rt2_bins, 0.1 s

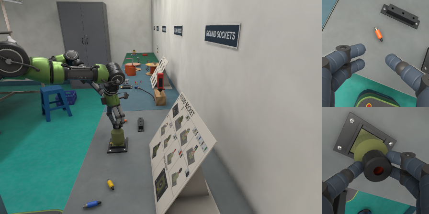R 578 65 117, 12 -17 -98, 58 -79 21, 29, tips 0 -24 145, 12 22 147, -12 22 147. L 489 308 190, 55 11 -83, 30 -95 7, 27, tips 0 22 145, 12 -22 147, -12 -21 147. Base. Camera 686 -786 531, 11 92 -37, 99 -12 0

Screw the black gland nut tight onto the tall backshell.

0 128 128 128 128 127 88 226 128 128 128 128 128 128 128 128 128 128 128 128 128 128 128 201 128 128 128 128 128 128 128 128 128 128 128 128
